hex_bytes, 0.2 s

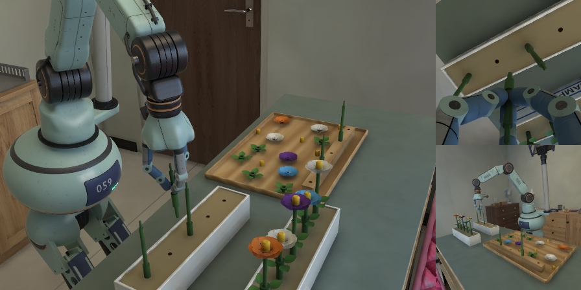R -102 475 754, 1 100 1, 100 -1 3, 5, tips 0 -10 147, 9 5 146, -9 5 146. Base. Camera 699, -2 46 89, 100 3 0

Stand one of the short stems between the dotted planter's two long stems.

7657509A2800800800FFF800800800800800800800800800800800800
